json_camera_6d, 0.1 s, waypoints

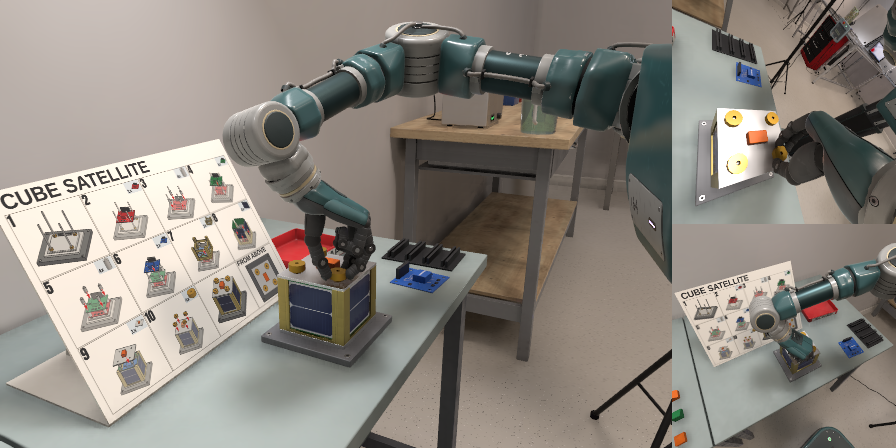R 1 63 759, 0 95 30, 92 -12 37, 16, tips 16 32 124, 24 63 126, 6 63 125, -10 43 56, -22 42 51. Base. Camera 420, -1 -95 -31
{"arm": {"position": [0.001, 0.063, 0.759], "rotation": [-0.393, -0.273, 0.878, 0.920, -0.121, 0.374], "gripper": 0.016, "thumb": [0.016, 0.032, 0.124], "index": [0.024, 0.063, 0.126], "middle": [0.006, 0.063, 0.125], "ring": [-0.010, 0.043, 0.056], "little": [-0.022, 0.042, 0.051]}, "base": [0.000, 0.000, 0.000]}

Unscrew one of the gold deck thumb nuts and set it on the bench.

{"arm": {"position": [0.001, 0.062, 0.759], "rotation": [-0.235, -0.297, 0.925, 0.972, -0.075, 0.223], "gripper": 0.016, "thumb": [0.016, 0.031, 0.124], "index": [0.024, 0.063, 0.125], "middle": [0.006, 0.064, 0.125], "ring": [-0.011, 0.043, 0.055], "little": [-0.021, 0.041, 0.052]}, "base": [-0.001, 0.000, 0.000]}
